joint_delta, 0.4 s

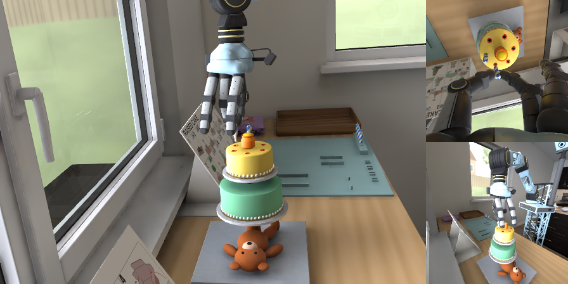R joints -26 50 24 60 -14 70 -51, 736 546 1115, -1 10 -100, -11 99 10, 7, tips 0 -16 175, 30 95 176, 0 14 178, -30 99 175. Torso joints 557. Camera 235 1447 1398, 51 -81 -31, -86 -51 -9

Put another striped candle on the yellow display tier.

R491508492492491506505493t500507497i500500499m500489496r500500500
